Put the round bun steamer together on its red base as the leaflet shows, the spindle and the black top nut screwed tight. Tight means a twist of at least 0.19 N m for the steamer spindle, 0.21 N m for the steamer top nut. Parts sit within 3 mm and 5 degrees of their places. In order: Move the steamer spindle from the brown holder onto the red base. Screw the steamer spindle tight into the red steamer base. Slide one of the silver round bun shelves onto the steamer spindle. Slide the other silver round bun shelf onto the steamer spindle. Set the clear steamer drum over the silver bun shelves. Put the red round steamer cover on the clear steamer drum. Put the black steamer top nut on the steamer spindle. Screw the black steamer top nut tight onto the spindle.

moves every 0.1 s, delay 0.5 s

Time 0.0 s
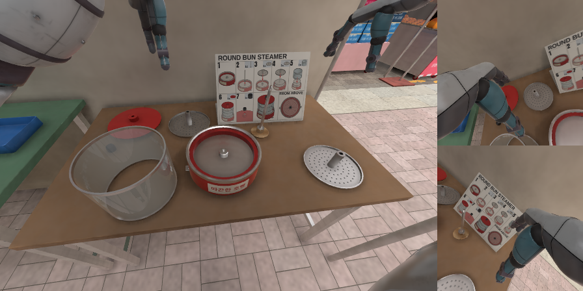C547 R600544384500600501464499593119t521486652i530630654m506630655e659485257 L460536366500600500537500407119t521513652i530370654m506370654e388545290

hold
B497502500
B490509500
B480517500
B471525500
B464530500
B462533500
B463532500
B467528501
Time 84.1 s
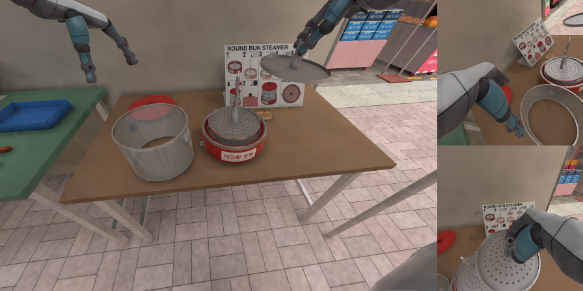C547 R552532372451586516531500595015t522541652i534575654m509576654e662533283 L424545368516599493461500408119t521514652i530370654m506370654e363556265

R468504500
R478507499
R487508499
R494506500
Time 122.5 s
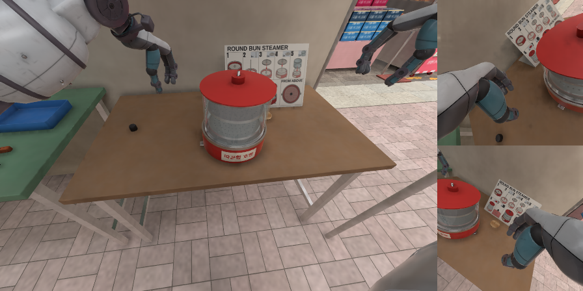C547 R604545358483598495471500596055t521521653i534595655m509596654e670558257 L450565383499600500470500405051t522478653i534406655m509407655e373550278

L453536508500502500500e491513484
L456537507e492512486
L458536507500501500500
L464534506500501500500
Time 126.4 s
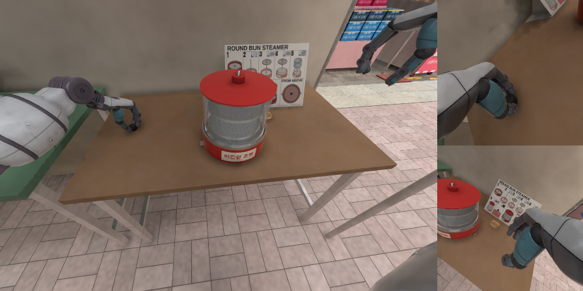C547 R604544358483598495471500596055t521521653i534595655m509596654e670558258 L400617392500600500465500407021t522464653i534422655m509422654e363574258

hold
hold
hold
hold
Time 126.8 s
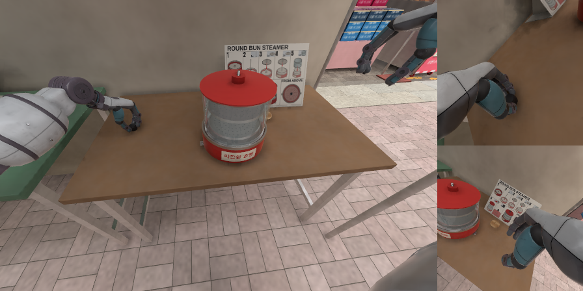C547 R604544358483598495471500596055t521521653i534595655m509596654e670558258 L400617392500600500465500407021t522464653i534423654m508422654e363574258

L501493500
L502486500
L506476499
L510471498500499500500
L515464497500494500500
L520461496500488500500e497482504
L525459496500483500500e499480507
L529459496500481500500e502481510
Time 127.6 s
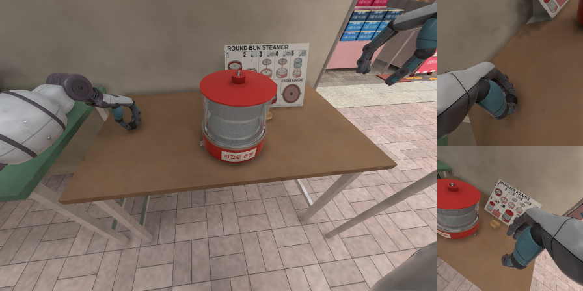C547 R604544358483598495471500596055t521521653i534595655m509596654e670558258 L400614392500600500465500406021t522464653i534423654m508422654e363573259

L531461495500480500500e506483514
L532463495500480501500e509483517
L533464495500479501500e512481521
L534465495500479501500
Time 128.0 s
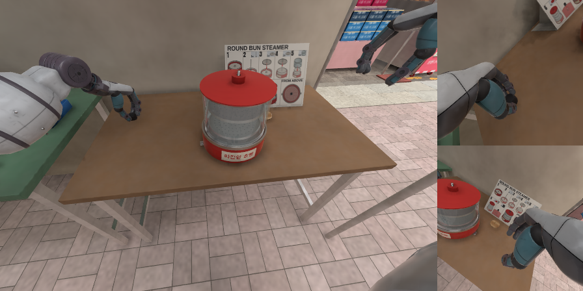C547 R604544358483598495471500596055t521521653i534595655m509596654e670558258 L407599390500600500475500403021t522464653i534423654m508422654e362568260

L536465494499480500500
L536465494499480500500
L537467494499480500500
L538468495500480501500
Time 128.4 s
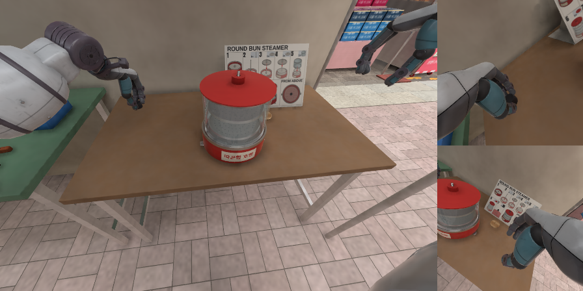C547 R604545358483598495471500596055t521521653i534595655m509596654e670558258 L419584388500600501503501400021t522464653i534423654m508422654e364561264

L539469494499480501500e532477531
L540470494499480501500e531464529
L541472493499480501500e529449525
L542473493499480501500e530439521
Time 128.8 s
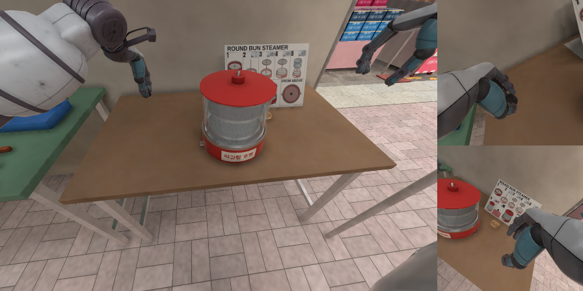C547 R604544358483598495471500596055t521521653i534595655m509596654e670558258 L433570386501600501532500405021t522464653i534423654m508422654e371554274

L543474493499480501500e534435518
L543476493500480500500e539436516
L544479493500480500500e544439513
L545480493500480500500e549440511
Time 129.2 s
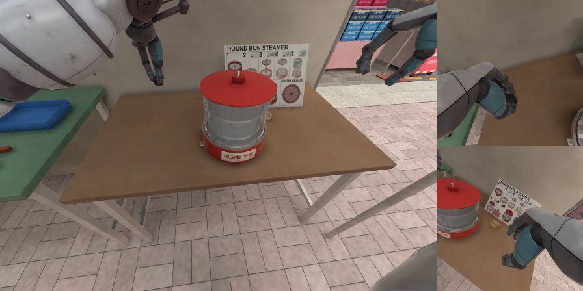C547 R604544358484599495471500596055t521521653i534595655m509596654e670558257 L449557383501600501557500418021t522464653i534423654m508422654e382544286

L546484492499480500500e554442508
L547485492499480500500e559446506
L547489492500479500500e560454503
L548490492500480500500e561468505
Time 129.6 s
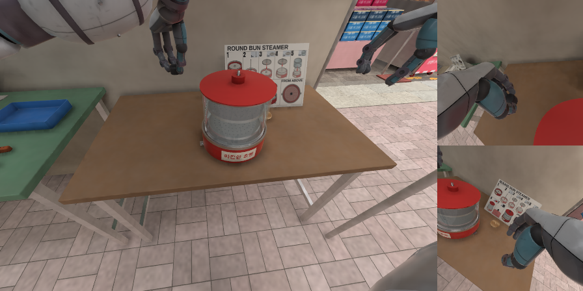C547 R604544358483598495471500596055t521521653i534595655m509596654e670558258 L466548380500600501578500438021t522464653i534423654m508422655e396519294

L547492492500480500500e561476504
L546494493500482500500e561478501
L541497494500486501500e554482498
L535500494500492500500e541490499
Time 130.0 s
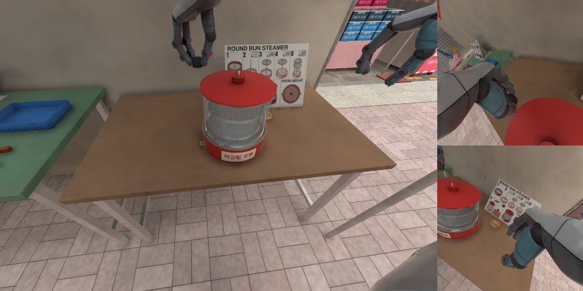C547 R604544358484599495471500596055t521521653i534595655m509596654e670558258 L485542377500600500593500463021t522464653i534423654m508422655e417496297

L525504495500496500500e526497500
L515507498
L507506499
hold
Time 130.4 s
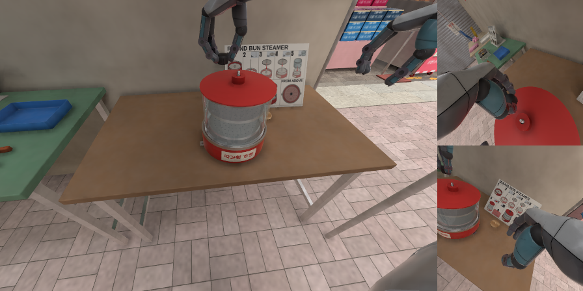C547 R604544358484599495471500596055t521521653i534595655m509596654e670558257 L504539374500600500599500489021t522464653i534423654m508422655e441484298

hold
hold
L500501500
L501503500499500500500t504473491i497515495m500513494
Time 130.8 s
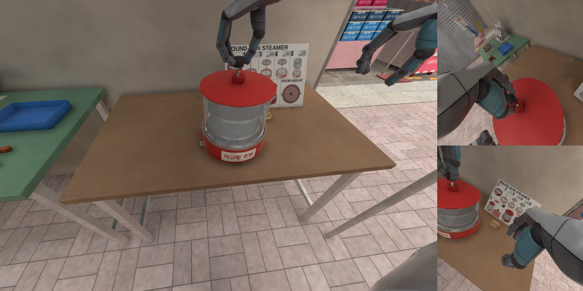C547 R604544358483598495471500596055t521521653i534595655m509596654e669558258 L513541372499600500600501495021t522464653i534423654m508422655e454482298

L501504499
L501505499
L500505500
L500505500
L500505500
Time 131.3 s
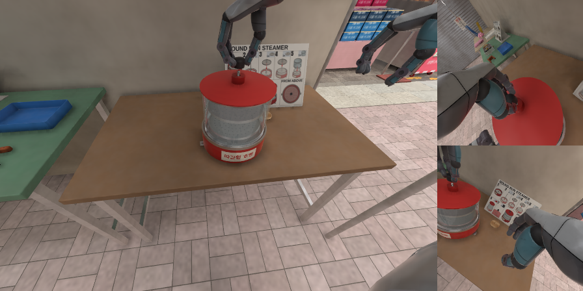C547 R604544358483598495471500596055t521521653i534595655m509596654e670558258 L514541372500600500600500494021t522464653i534423654m508422654e454483298

L500506500
L500506500
L500506500
L500504500
